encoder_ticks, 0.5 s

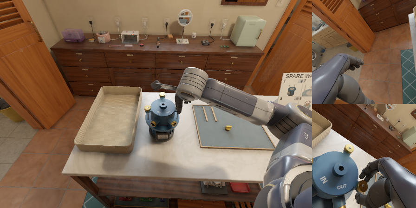R joints 47 77 -78 110 45 -97 73, 492 -187 203, 0 0 -100, 94 -34 0, 32, tips 15 23 124, 24 70 125, 6 70 125, -10 40 66, -21 39 60. L joints 95 86 -58 113 77 -91 32, 378 442 307, 0 0 -100, -94 -35 0, 96, tips 15 12 123, 21 -106 124, 4 -106 125, -13 -107 122, -28 -104 102. Torso joints 629. Base. Head -12 45. Camera 100 -2 638, 70 -15 -70, -21 -98 1
2577,2922,1165,3300,2563,939,2883,32,15,23,124,24,70,125,6,70,125,-10,40,66,-21,39,60,3129,3028,1393,3328,2920,1009,2417,96,15,12,123,21,-106,124,4,-106,125,-13,-107,122,-28,-104,102,629,0,0,2048,1913,2561

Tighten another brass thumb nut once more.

2726,2891,1203,3238,2870,1226,2155,32,15,24,124,23,71,125,6,70,125,-10,40,66,-21,40,59,3133,3024,1392,3324,2919,1012,2409,96,15,12,123,21,-106,124,4,-106,125,-13,-107,122,-28,-104,102,629,0,0,2047,1913,2561
